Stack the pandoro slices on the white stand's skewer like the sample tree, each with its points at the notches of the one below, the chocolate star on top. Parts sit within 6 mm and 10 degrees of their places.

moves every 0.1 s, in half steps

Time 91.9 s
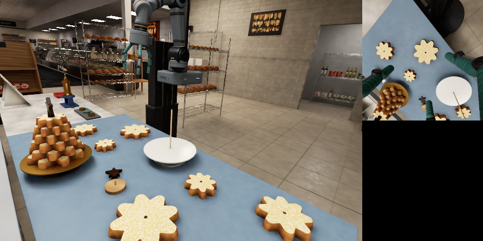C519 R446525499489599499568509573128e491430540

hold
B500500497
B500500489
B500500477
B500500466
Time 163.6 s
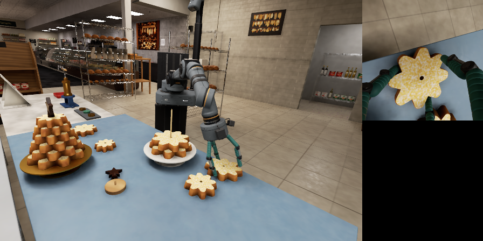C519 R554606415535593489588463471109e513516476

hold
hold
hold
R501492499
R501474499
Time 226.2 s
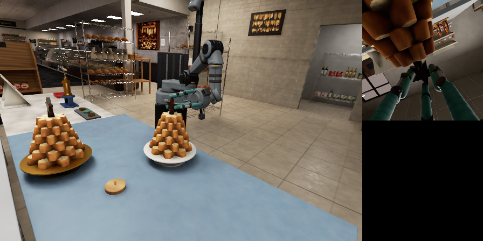C519 R496549439429500430567531432042e541492505

hold
R500500500500500500513
hold
hold
hold
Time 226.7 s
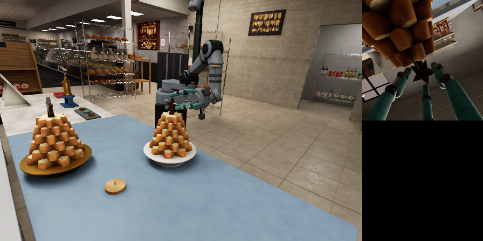C519 R496549439429500430567531432055e541492505

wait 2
R501500501
R509498511
R520498520
R530496527
R531492531501500499500
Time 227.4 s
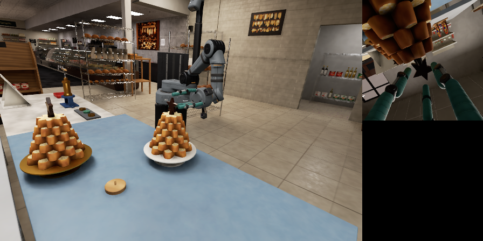C519 R500548443429500429567531433055e544491508

R537476531506500494500
R540458528510502490500
R541446524513502487500
R540442520514500486500
R538442518514500486500
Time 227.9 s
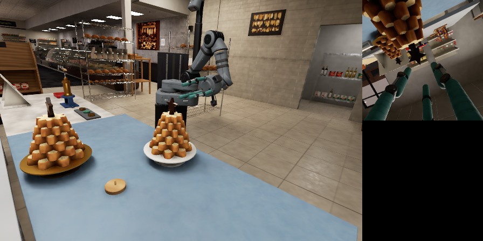C519 R511537450430513430570531435055e544477527

R538446518514500486500
R530458515511500489500
R520470508507500493500
R510486501
R503496500
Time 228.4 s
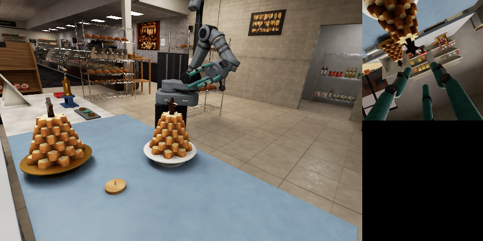C519 R518527454432526432573530439055e539471539

hold
hold
hold
hold
hold
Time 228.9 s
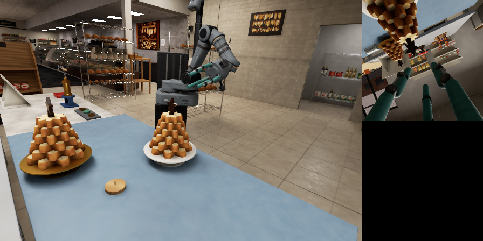C519 R518527454432526432573530438055e539471539

hold
hold
hold
hold
hold
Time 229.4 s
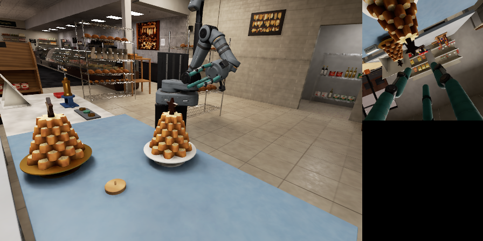C519 R518527454432526432573530438055e539471539

done
